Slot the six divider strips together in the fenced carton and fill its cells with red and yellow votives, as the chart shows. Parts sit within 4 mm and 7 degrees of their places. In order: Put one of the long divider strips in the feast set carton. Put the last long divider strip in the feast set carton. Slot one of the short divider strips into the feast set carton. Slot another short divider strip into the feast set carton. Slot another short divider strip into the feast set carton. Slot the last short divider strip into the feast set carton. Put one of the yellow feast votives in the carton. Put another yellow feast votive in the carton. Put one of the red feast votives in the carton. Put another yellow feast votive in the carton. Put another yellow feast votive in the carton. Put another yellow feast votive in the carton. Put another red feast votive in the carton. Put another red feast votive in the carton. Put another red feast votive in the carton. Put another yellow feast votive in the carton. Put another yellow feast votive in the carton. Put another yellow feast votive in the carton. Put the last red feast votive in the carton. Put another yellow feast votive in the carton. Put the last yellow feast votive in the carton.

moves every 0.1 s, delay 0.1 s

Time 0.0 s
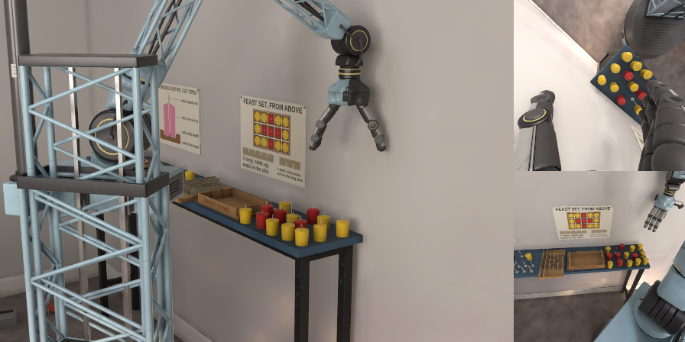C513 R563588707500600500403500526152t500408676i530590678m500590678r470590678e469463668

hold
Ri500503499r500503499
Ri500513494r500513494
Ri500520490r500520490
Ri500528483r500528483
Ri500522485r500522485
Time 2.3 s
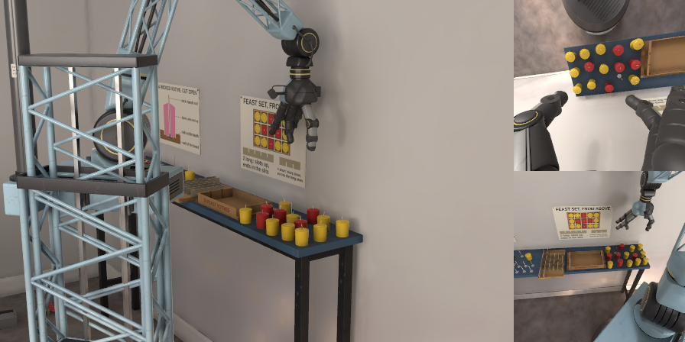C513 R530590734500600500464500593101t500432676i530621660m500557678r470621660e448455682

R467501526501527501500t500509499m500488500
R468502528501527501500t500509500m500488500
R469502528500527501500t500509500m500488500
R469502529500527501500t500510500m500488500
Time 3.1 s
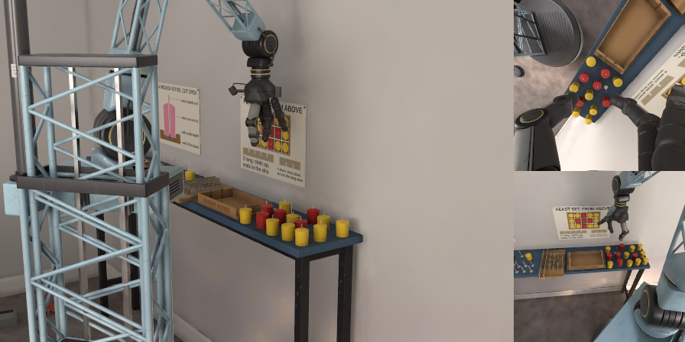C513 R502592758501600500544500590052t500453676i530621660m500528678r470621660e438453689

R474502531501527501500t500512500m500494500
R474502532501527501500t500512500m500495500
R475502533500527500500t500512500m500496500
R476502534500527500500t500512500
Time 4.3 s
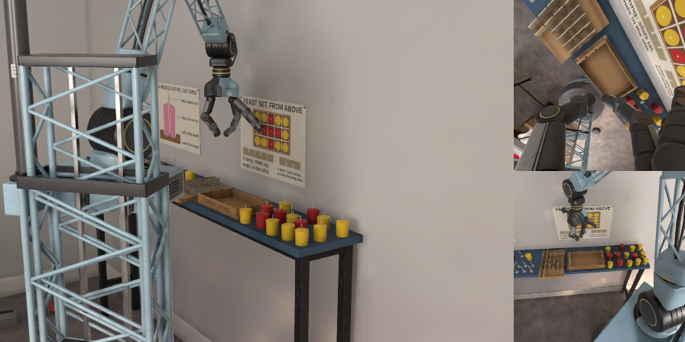C513 R470595804500600500598500482010t500481675i530624657m500514678r470624657e441459714

R479502536501527500500t500499500i500501500m500501500r500501500
R479502536500527501500t500503500i500499501m500498500r500499501
R480502536500527501500t500499502i500503497m500509504r500503497
R480503535501526500500
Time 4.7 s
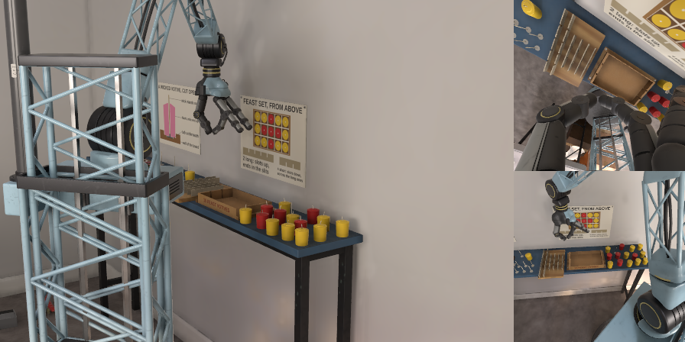C513 R462595818500600499585500448003t500483674i530623658m500510676r470623658e440463723

R480506534501526500500t500499501i500503497
R484510527501520500500i500504496m500502500r500504496
R492514516501511500500
R498511506501505500500
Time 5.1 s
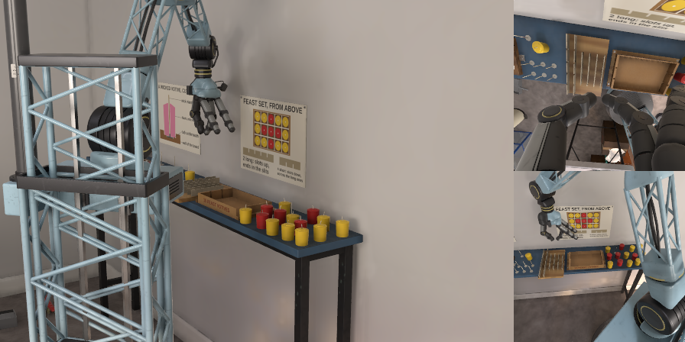C513 R454598832500600499561500421008t500483676i530622660m500515678r470622660e437468734

R499505501i500503497r500503497
R499501500
hold
hold
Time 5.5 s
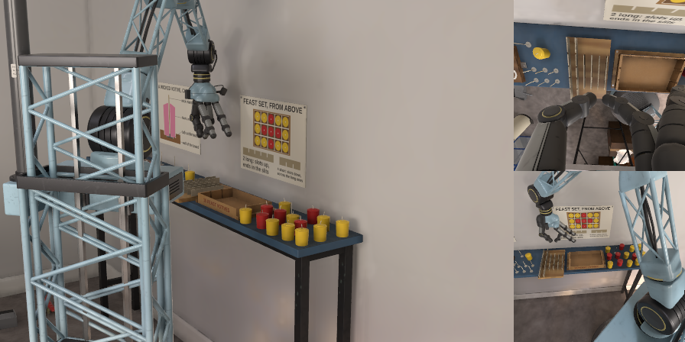C513 R453601834500600500557500418009t500483676i530621660m500515678r470621660e437469737

R499502501500495500500r500503497
R498504503500489499500i500503497e507503503
R496507505500482499500
R495510506500476500500r500503497
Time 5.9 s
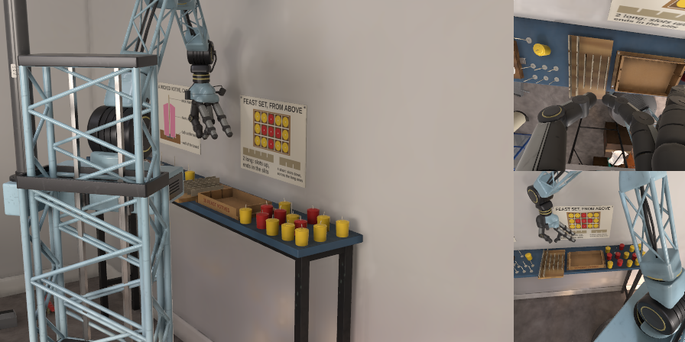C513 R452602834500600500564500423009t500483676i530621660m500515678r470620661e438469737

R494511507500473500500i500503497
R494511508500472500500r500503497
R494511508500471500500i500503497r500503497
R495511508500471500500i500503497r500506494
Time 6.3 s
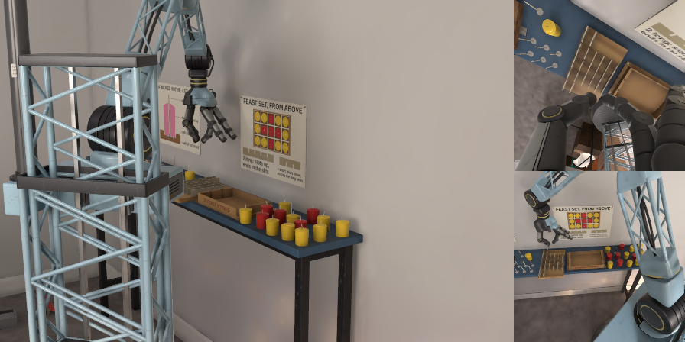C513 R450607837500600500588500453009t500483676i530619662m500515678r470619662e442472741

R494511508500472500500i500503497
R494511507500472500500i500503497e513510508
R494511507500472500500i500503497e514510508
R494511507500472500500e512511508
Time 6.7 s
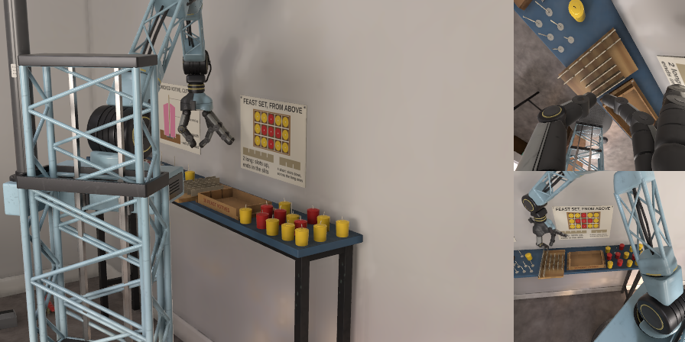C513 R447611841500600500600500495009t500483676i530617664m500515678r470619662e447477745

R494511508500473500500i500505496e511511508
R494511508500472500500i500506495e511511509
R494511508500472500500r500503497e511511509
R494512507500472500500i500505496
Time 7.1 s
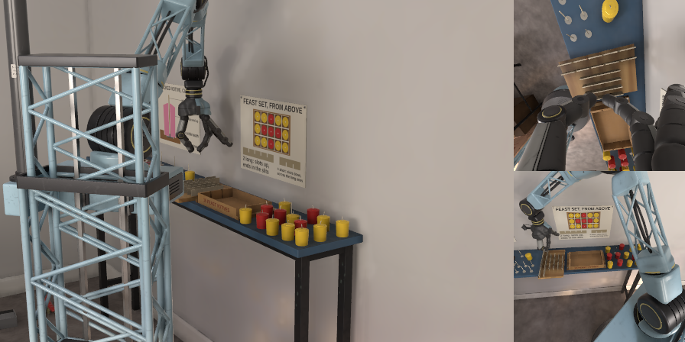C513 R445616844500600500593500537009t500483676i530618663m500515678r470619662e452481748

R494511507500472500500i500505496r500506495
R494511508500472500500i500505496
R494511508500472500500i500503497
R494511507500472500500e514514508
